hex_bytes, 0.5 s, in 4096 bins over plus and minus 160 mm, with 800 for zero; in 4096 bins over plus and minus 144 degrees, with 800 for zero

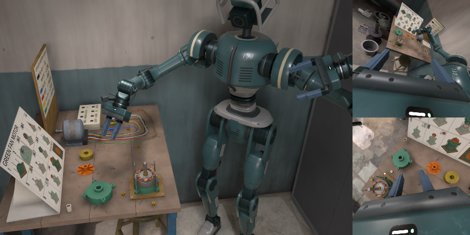R -277 776 1170, -34 78 -52, -83 0 55, 41. L 396 468 1014, -89 43 17, -2 -40 92, 110. Base. Camera 973, 0 51 86, 100 0 0

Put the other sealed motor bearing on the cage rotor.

7FFDED70B7C281F85AA0C800800800800800800000800800800
